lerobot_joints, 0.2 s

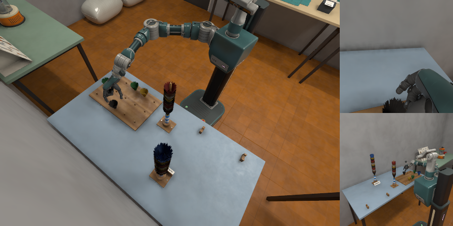R joints 86 50 -89 73 -108 46 -117, 734 -255 98, 18 42 -89, 92 -40 0, 44, tips 15 6 125, 15 87 125, 6 43 74, -10 40 66, -21 39 59. Torso joints 506. Base. Camera 904 331 898, -38 -32 -87, -72 69 6
{"j1.pos": 86.3, "j2.pos": 49.9, "j3.pos": -88.5, "j4.pos": 73.5, "j5.pos": -108.0, "j6.pos": 45.7, "j7.pos": -116.8, "grip.pos": 46, "thumb_x.pos": 14.8, "thumb_y.pos": 6.1, "thumb_z.pos": 124.6, "index_x.pos": 14.8, "index_y.pos": 87.1, "index_z.pos": 125.4, "middle_x.pos": 6.2, "middle_y.pos": 43.4, "middle_z.pos": 74.1, "ring_x.pos": -9.5, "ring_y.pos": 40.0, "ring_z.pos": 65.6, "little_x.pos": -21.3, "little_y.pos": 39.3, "little_z.pos": 59.5, "t1.pos": 505.9, "forward.pos": 0.0, "left.pos": 0.0, "turn_left.pos": 0.0}

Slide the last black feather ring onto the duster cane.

{"j1.pos": 84.5, "j2.pos": 48.6, "j3.pos": -88.7, "j4.pos": 69.7, "j5.pos": -108.6, "j6.pos": 43.1, "j7.pos": -117.4, "grip.pos": 46, "thumb_x.pos": 14.8, "thumb_y.pos": 6.4, "thumb_z.pos": 124.6, "index_x.pos": 14.8, "index_y.pos": 86.5, "index_z.pos": 125.4, "middle_x.pos": 6.2, "middle_y.pos": 43.5, "middle_z.pos": 73.6, "ring_x.pos": -9.6, "ring_y.pos": 39.9, "ring_z.pos": 65.6, "little_x.pos": -20.7, "little_y.pos": 39.2, "little_z.pos": 58.9, "t1.pos": 506.0, "forward.pos": -0.1, "left.pos": 0.1, "turn_left.pos": 0.0}
